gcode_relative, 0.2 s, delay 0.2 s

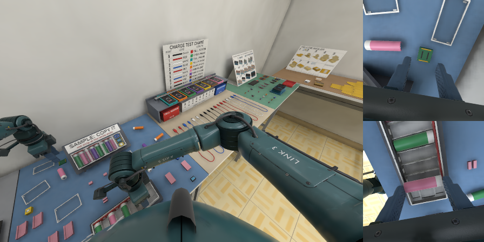R 269 150 63, 0 0 -100, 77 64 1, 65. L 436 600 55, 0 0 -100, 76 65 0, 43. Base. Head 0 41. Camera 114 0 564, 75 0 -66, 0 -100 0

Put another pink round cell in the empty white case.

T1 G91 G1 X0.0 Y0.0 Z0.0 A0.0 B0.0 C0.0 S62.5
T2 G91 G1 X0.1 Y-0.1 Z-0.9
